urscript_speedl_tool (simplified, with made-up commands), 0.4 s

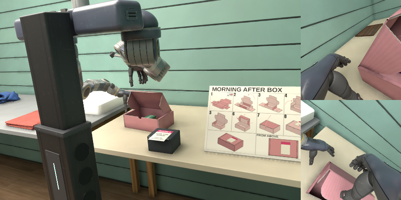R -102 275 1468, -2 100 -3, 57 4 82, 70, tips 15 4 125, 21 89 126, 4 89 125, -13 90 122, -27 90 109. L -140 453 1598, 35 90 -24, -89 25 -38, 96, tips 15 12 123, 21 -105 124, 4 -106 125, -12 -107 122, -28 -104 102. Base. Camera 532, -2 25 97, 100 8 0

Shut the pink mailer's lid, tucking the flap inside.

right: speedl(in_tool([-0.002, -0.024, 0.103, -0.18, 0.01, -0.02]), a=5)
right: rq_move(69)
right: set_thumb([0.000, 0.000, 0.000])
right: set_index([0.000, 0.000, 0.000])
right: set_middle([0.000, 0.000, 0.000])
right: set_ring([0.000, 0.000, 0.000])
right: set_little([0.000, 0.000, 0.000])
left: speedl(in_tool([0.048, 0.006, 0.090, 0.00, 0.00, 0.00]), a=5)
left: rq_move(0)
left: set_thumb([0.000, 0.000, 0.000])
left: set_index([0.000, 0.000, 0.000])
left: set_middle([0.000, 0.000, 0.000])
left: set_ring([0.000, 0.000, 0.000])
left: set_little([0.000, 0.000, 0.000])
set_base([0.000, 0.000, 0.000])
